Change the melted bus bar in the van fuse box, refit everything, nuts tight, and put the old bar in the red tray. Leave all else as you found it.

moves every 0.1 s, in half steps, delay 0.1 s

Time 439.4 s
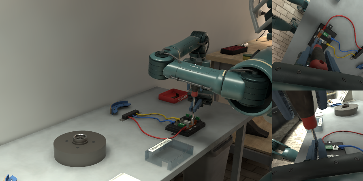C518 R565638608454530417413500548007e662615674 L566617611500600499406500535046e525575550

L500500500500492500500
L500500500500452500500e501488498
L500500500502406501500
L498500499502386501500
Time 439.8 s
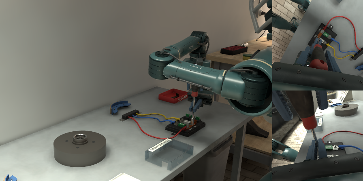C518 R565638608454530417412499548007e662615674 L566617611500600499402500521046e525574550

L498500499501384498500
L500500500501384498500
L501500498500384500500
L501500498500384500500e502482496
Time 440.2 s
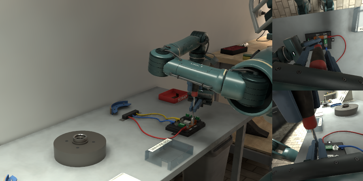C518 R565638608454530417412499548007e662615674 L566617611500600500421500439046e524572549

L500500500500382500500
L500500500501384498500
L500500500501382498500
L500500500500382500500
